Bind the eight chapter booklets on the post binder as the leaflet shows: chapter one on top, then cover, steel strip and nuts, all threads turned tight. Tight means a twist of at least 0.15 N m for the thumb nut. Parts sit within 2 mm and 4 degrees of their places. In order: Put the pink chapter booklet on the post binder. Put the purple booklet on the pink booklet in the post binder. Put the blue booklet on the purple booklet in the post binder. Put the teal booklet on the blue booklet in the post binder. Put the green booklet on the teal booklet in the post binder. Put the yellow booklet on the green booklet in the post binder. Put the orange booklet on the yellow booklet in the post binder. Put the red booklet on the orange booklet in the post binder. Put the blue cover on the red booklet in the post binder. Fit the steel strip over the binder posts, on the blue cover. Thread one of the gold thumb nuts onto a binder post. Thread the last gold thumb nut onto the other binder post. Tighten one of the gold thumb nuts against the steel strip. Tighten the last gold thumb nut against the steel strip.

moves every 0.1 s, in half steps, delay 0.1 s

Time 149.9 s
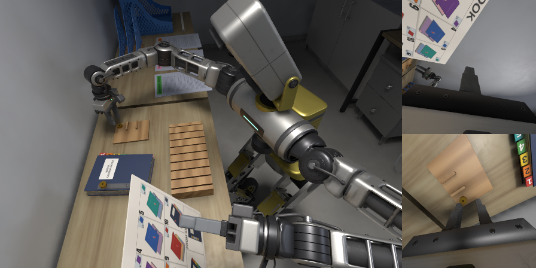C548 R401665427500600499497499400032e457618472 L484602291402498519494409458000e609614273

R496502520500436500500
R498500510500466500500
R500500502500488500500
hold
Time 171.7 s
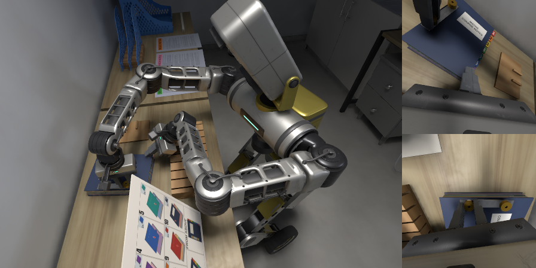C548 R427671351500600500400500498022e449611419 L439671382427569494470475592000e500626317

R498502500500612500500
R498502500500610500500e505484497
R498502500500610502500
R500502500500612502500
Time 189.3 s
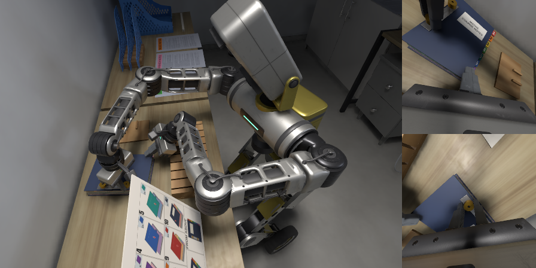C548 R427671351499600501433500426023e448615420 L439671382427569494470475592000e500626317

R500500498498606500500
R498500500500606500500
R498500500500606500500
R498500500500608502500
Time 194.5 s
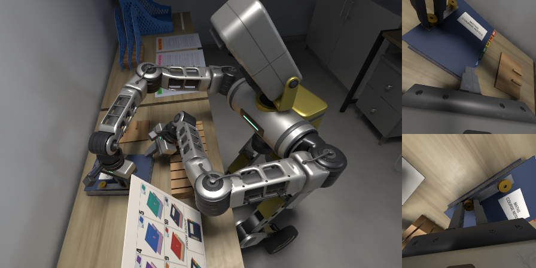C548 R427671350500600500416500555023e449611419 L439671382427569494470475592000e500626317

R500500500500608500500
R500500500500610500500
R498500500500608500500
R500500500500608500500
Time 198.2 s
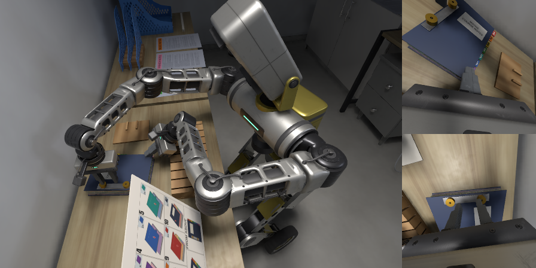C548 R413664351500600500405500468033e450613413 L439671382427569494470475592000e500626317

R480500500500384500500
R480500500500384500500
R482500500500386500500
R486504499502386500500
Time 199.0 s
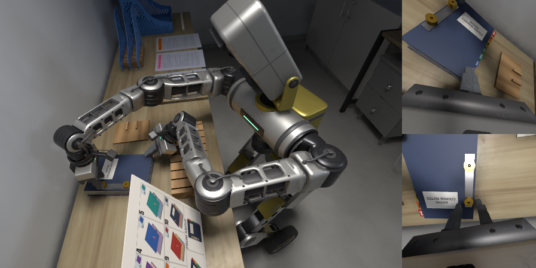C548 R407666351500600500546500411033e451617408 L439671382427569494470475592000e500626317

R500506498500464500500
R500502502500488500500
hold
R500500500
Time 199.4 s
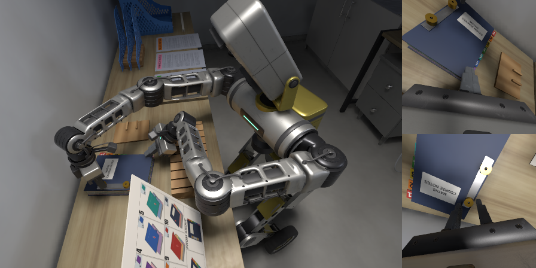C548 R407666351500600500560500420033e451617408 L439671382427569494470475592000e500626317

hold
hold
R500518500500500500497
R500532502500508500467
R500526502500544500500
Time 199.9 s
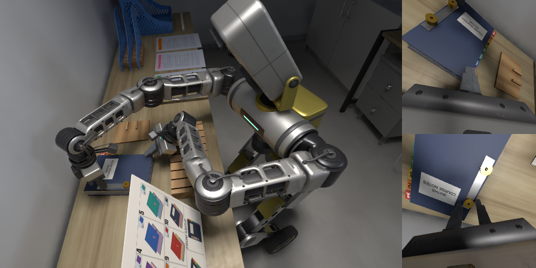C548 R407668351499600500558500419002e450618408 L439671382427569494470475592000e500626317

R497518503500586500500e498498502
R497518503500606498500
R497518503500610498500
R497518503500610498500
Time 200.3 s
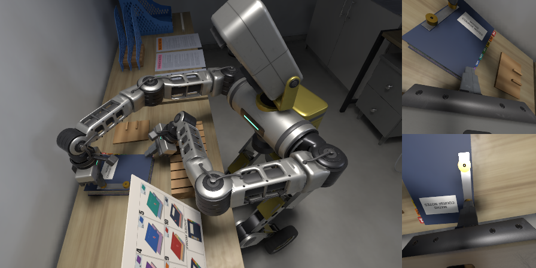C548 R407668351499600499493499400000e451617408 L439671382427569494470475592000e500626317

R499518504502610500500
R499518504502610500500
R499518504500610498500
R499518504500612498500
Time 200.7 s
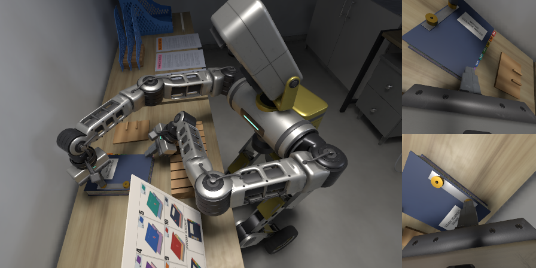C548 R407668351499600499423499436000e451617408 L439671382427569494470475592000e500626317

R500518502500612498500
R502518502500610498500
R502518502500610498500
R502518502500610498500
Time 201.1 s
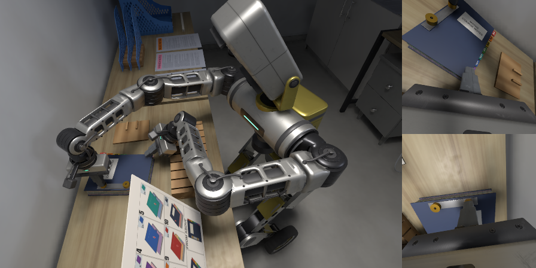C548 R407668351499600499401499512000e451616408 L439671382427569494470475592000e500626317

R502518500500610498500
R502518500500610498500
R500518500500610498500
R500518500500610498500e501496496
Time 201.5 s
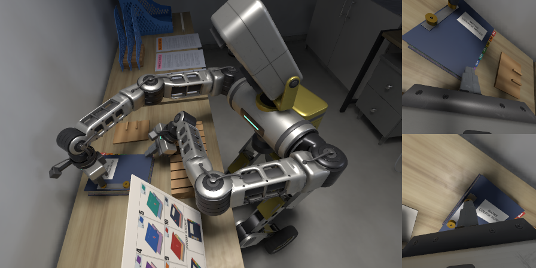C548 R407668351499600500440500580000e451616408 L439671383427569494470475592000e500626317

R500518500500610500500
R500518500500610500500
R500518498500610498500
R498518498500610498500
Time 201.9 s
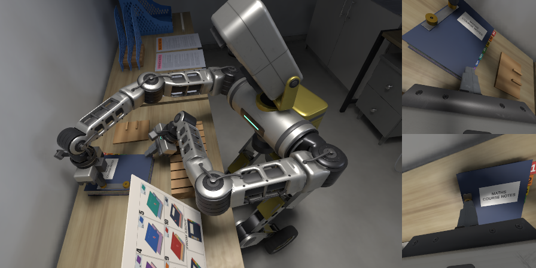C548 R407668351499600500516500599000e451614408 L439671383427569494470475592000e500626317

R498518498500610500500
R498518500500610500500
R498518500500610500500
R498518500500610500500
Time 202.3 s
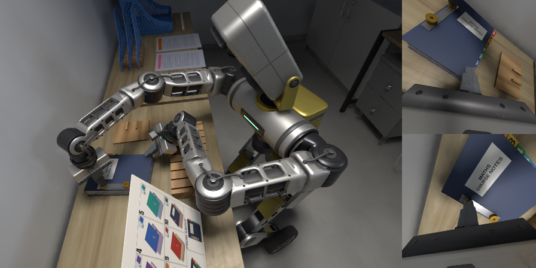C548 R407668351500600500582500557000e451613408 L440671382427569494470475592000e500626317

R496518499500610500500
R496518499500610500500
R496518499500602500500
R496518501500566500500
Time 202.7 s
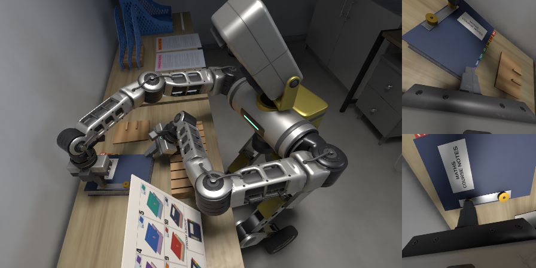C548 R407669351500600500598500482000e452613408 L440671382427569494470475592000e500626317

hold
hold
hold
R496502501
R496490501502494500533
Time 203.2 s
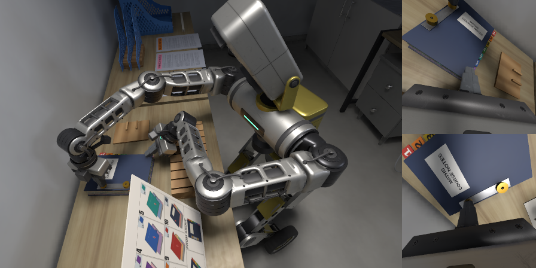C548 R407668351500600500596500472000e452613407 L439671382427569494470475592000e500626317

R496486501500456500500
R500490500500414500500
R500500500500396500500
R500502500500392500500
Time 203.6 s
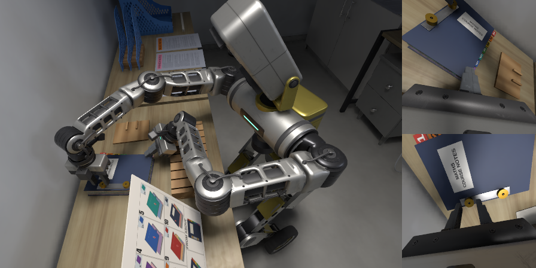C548 R407667351500600500597500523033e452613407 L439671382428569494470475592000e500626317

R500500500500390500500
R500500500500390500500
R498500500500390500500
R498502500500390500500
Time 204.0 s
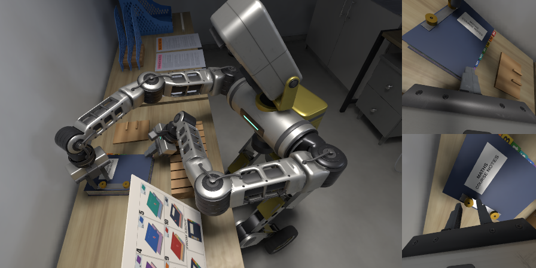C548 R407667351500600500559500581033e451614408 L439671382428569494470475592000e500626317

R500502500500390500500
R500502500500392500500
R500500500500392500500
R500500500500390500500
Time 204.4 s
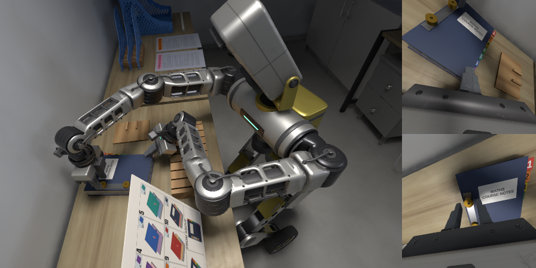C548 R407667351500600500482500598033e451615408 L439671382428569494470475592000e500626317

R500500500500390500500
R500502500500390500500
R500502500502390500500
R498500500500392500500e501498496
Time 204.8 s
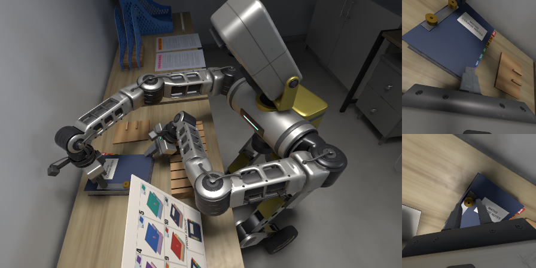C548 R407667351500600500416500554033e451616408 L439671382428569494470475592000e500626317

R498500500500392500500
R500500500500390500500
R500502500500390500500
R500502500500390500500
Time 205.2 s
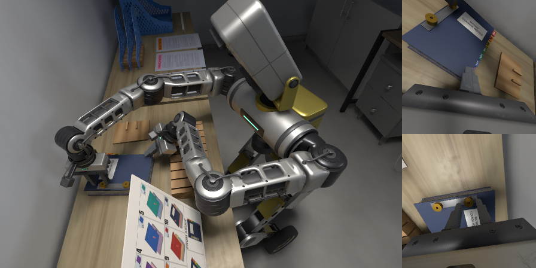C548 R407667351499600500403499476033e451616408 L439671382427569494470475592000e500626317

R500500500502390500500
R500500500502392500500
R500500500500392498500
R498502500500390498500
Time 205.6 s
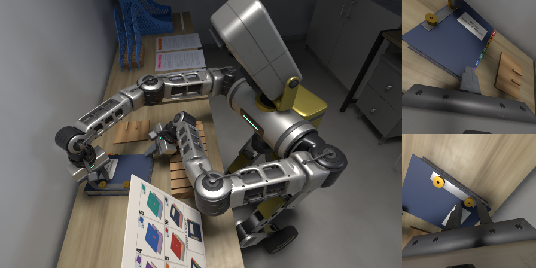C548 R407667351499600500450500413033e451616408 L439671382427569494470475592000e500626317

R498500500500390500500
R500500500500390500500
R500500500500390500500
R500502500500398500500
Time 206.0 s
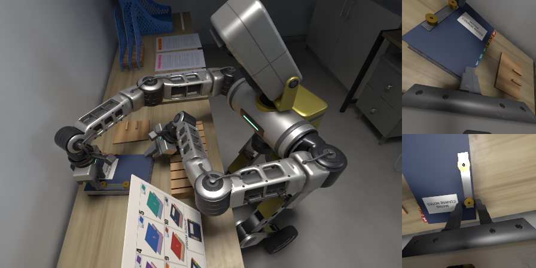C548 R407667351500600500529500404033e451617408 L439671382427569494470475592000e500626317

R500502500500436500500
R500502500500476500500
R500500500
hold
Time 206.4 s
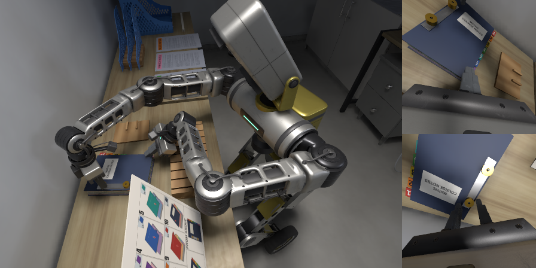C548 R407667351500600500563500423033e451617409 L439671382427569494470475592000e500626317

hold
R500510500
R500518500
R500520500
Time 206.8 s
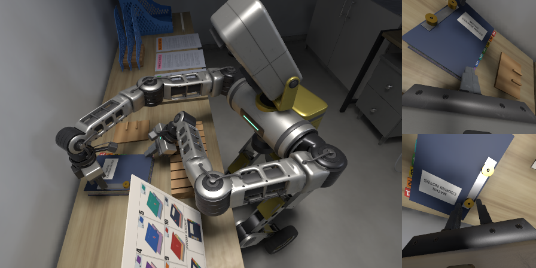C548 R407669351500600500563500422033e450618409 L439671382427569494470475592000e500626317

R498516500
R498510500
R500504500500508500467
R500502500500546500500
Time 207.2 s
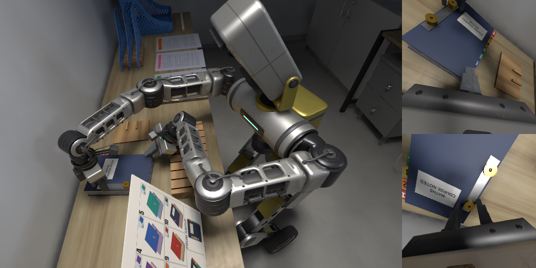C548 R407671351499600500558500419022e450619409 L439671382427569494470475592000e500626317

R500500500500586500500
R500500500500604500500
R500500500500608500500e501492496
R500500500500610500500
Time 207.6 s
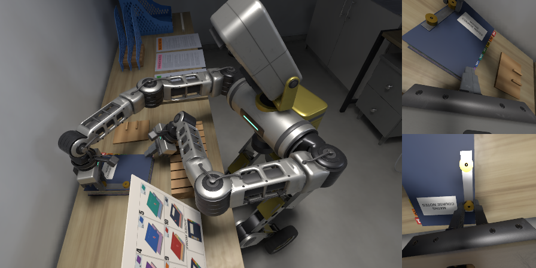C548 R407671351499600500485500401022e450619409 L439671382427569494470475592000e500626317

R500500500500610500500
R500500500500610500500
R500502500500610500500
R500500500500610500500
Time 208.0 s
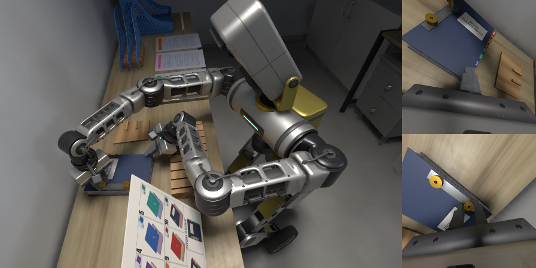C548 R407671351500600500424500435022e450618408 L439671382427569494470475592000e500626317

R500500500500610500500
R500500500500610500500
R500502500500608502500
R500502500500608502500
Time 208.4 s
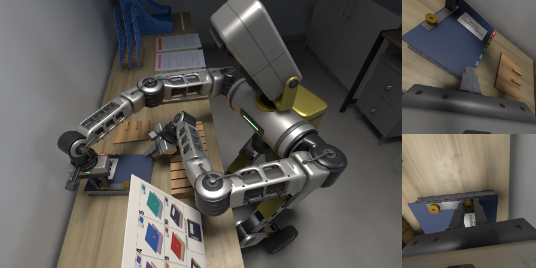C548 R407671351500600501400500510022e451618408 L439671382427569494470475592000e500626317

R500502500500610500500
R500500500500610500500e504490501
R500500500500610500500
R500502500500610500500
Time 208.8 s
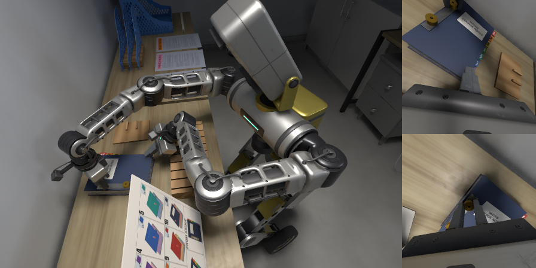C548 R407671351500600500439499579022e451616408 L439671382427569494470475592000e500626317

R500502500500610500500
R500502500500610500500
R500502500500610502500
R500502500500608502500
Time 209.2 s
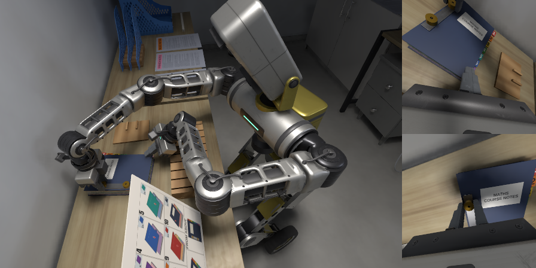C548 R407671351499600501516500599022e451616408 L439671382427569494470475592000e500626317

R500502500498608500500
R500502500498610500500
R500502500500610500500
R500502500500610500500
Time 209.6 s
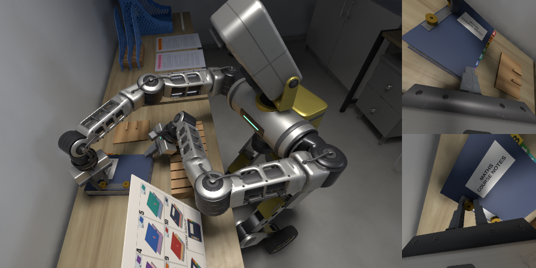C548 R407671351499600500582500557022e451615408 L439671382427569494470475592000e500626317

R500500500500610500500
R500502500500610500500
R500502500500602500500
R500502500500564500500e504490499
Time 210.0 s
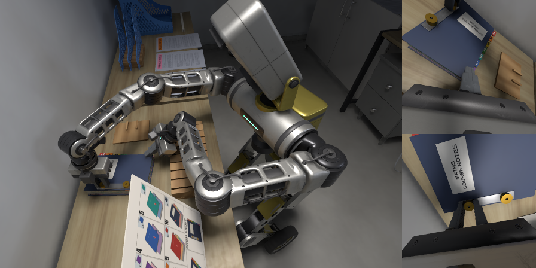C548 R407671351500600500598500481022e451614408 L439671382427569494470475592000e500626317

R500500500500524500500
hold
hold
R500500500500454500510
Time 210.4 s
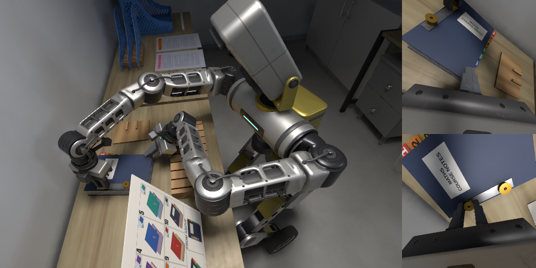C548 R407671351500600500596500471022e452613407 L439671382427569494470475592000e500626317

R500500500500408500509
R498502500500390500500
R498502502500390500500
R500500500500390500500
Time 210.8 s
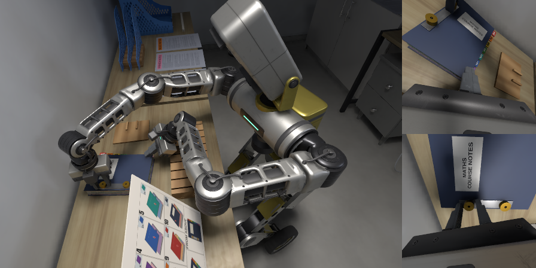C548 R407671351500600500590500543031e451614408 L439671382427569494470475592000e500626317

R500500500500390500500
R500500500500388500500
R498500502502388500500
R500500500500390500500
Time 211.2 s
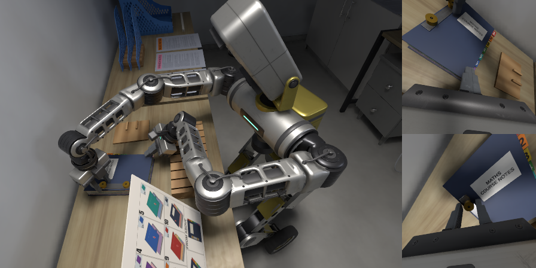C548 R407671351500600500530500595031e451615408 L439671382427569494470475592000e500626317

R500502498500390500500
R498502500500390500500
R500502500500390500500
R500500500500390500500
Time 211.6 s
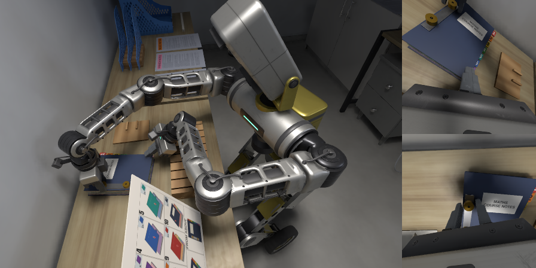C548 R407671351500600500442500582031e451617409 L439671382427569494470475592000e500626317

R500500500500388500500
R498500500500388500500
R498500500500390500500
R500500500502390500500
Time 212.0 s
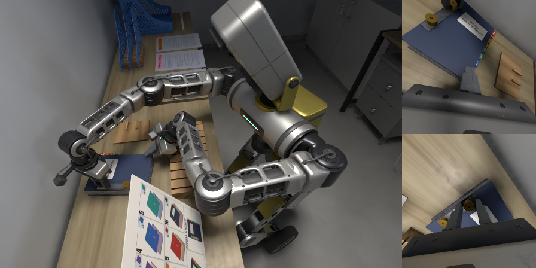C548 R407671351500600500403500523031e450617409 L439671382427569494470475592000e500626317

R500500500502390500500
R500502500500390500500
R500502500500390500500
R500500500500388500500
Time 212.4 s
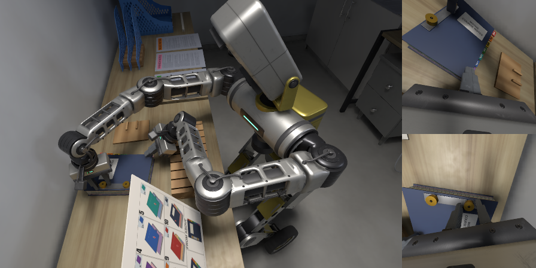C548 R407671351499600500416499445031e450618409 L439671382427569494470475592000e500626317

R500500500500388498500
R498500502500390498500
R498500500500390500500
R500500500500390500500
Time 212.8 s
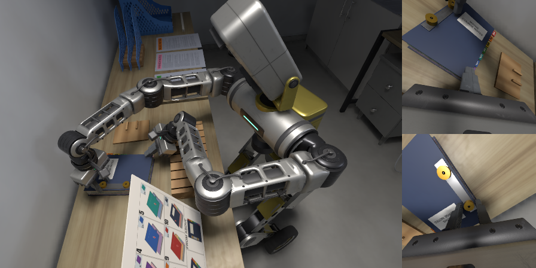C548 R407671351500600500484500401031e450619409 L439671382427569494470475592000e500626317

R500502500502390500500
R500502500502390500500
R500500500500404500469e500494500
R500500500500480500500
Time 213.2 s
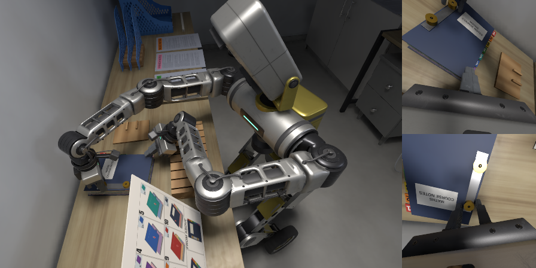C548 R407671351500600500558501418022e450619409 L439671382427569494470475592000e500626317

R498500500500562500500
R498500500500604500500
R498500500500612500500
R498500500500612502500
